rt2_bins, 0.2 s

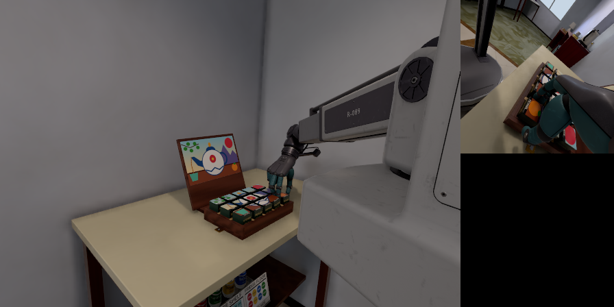R 570 -76 59, -3 1 -100, -39 92 2, 57, tips 15 7 122, 23 79 123, 6 78 120, -9 31 75, -18 32 66. Base. Camera -142 427 390, 90 -38 -22, -38 -93 4

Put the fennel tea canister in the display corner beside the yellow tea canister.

0 128 128 129 128 128 128 55 128 130 128 128 130 128 128 131 128 128 128 128 128 128 129 128 128 128
